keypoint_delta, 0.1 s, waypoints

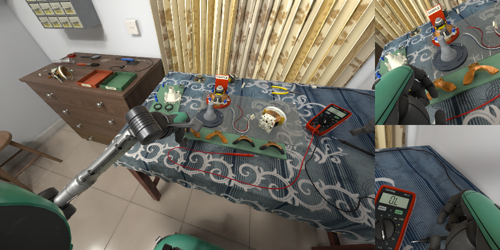R 543 391 301, -5 94 35, 96 -5 29, 9, tips 17 27 106, 18 60 106, 6 43 73, -10 40 65, -21 39 59. L -26 384 299, 22 98 3, -20 8 -98, 12, tips 17 -27 107, 18 -63 108, 7 -44 74, -10 -41 66, -22 -39 60. Base. Head 18 36. Camera 470, -5 74 68, 100 6 0

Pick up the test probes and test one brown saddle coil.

R531528495479500479463502490t500503501i499503501m500500502r500500502l500499501 L594529484512498505509498497t500496500i499500500m499500500r500501500l500499500 B500500500 E497499
